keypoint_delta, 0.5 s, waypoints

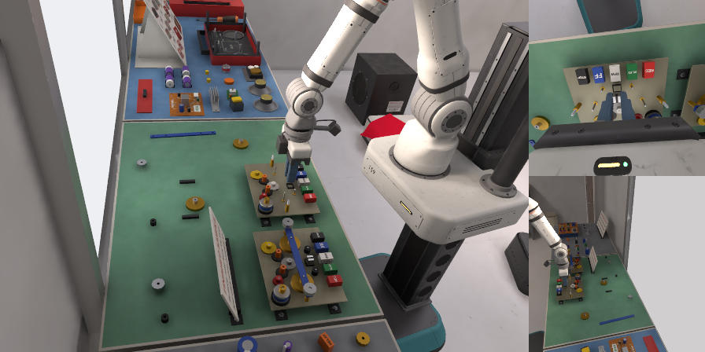R 136 665 829, 0 100 0, 18 0 -98, 13. Base. Camera 730, 7 63 77, 99 -10 0

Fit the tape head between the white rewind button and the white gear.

R504511500504499488500499512 B500500500
